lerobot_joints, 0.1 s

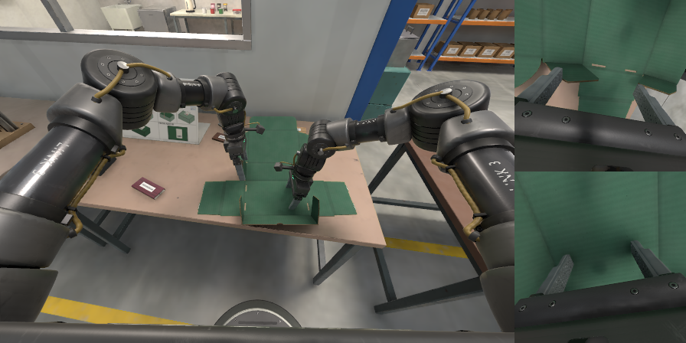R joints 96 17 -125 92 -47 8 -106, 537 -121 16, 0 17 -98, 100 2 0, 90. L joints 102 1 -123 63 -60 37 -113, 597 60 113, -15 -15 -98, -99 1 15, 110. Torso joints 715. Base. Head 1 48. Camera 125 1 610, 67 1 -74, 2 -100 0
{"right_j1.pos": 95.8, "right_j2.pos": 16.7, "right_j3.pos": -124.7, "right_j4.pos": 91.7, "right_j5.pos": -47.1, "right_j6.pos": 7.5, "right_j7.pos": -105.7, "right_grip.pos": 81, "left_j1.pos": 101.8, "left_j2.pos": 1.4, "left_j3.pos": -123.3, "left_j4.pos": 63.4, "left_j5.pos": -59.6, "left_j6.pos": 36.6, "left_j7.pos": -113.2, "left_grip.pos": 100, "t1.pos": 715.3, "forward.pos": 0.0, "left.pos": 0.0, "turn_left.pos": 0.0, "pan.pos": 0.9, "tilt.pos": 48.1}

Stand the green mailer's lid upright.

{"right_j1.pos": 94.5, "right_j2.pos": 16.5, "right_j3.pos": -125.1, "right_j4.pos": 90.7, "right_j5.pos": -46.4, "right_j6.pos": 7.0, "right_j7.pos": -106.0, "right_grip.pos": 82, "left_j1.pos": 101.7, "left_j2.pos": 4.0, "left_j3.pos": -120.4, "left_j4.pos": 70.6, "left_j5.pos": -60.6, "left_j6.pos": 34.3, "left_j7.pos": -109.7, "left_grip.pos": 100, "t1.pos": 713.9, "forward.pos": -0.1, "left.pos": 0.0, "turn_left.pos": 0.0, "pan.pos": 1.0, "tilt.pos": 48.1}
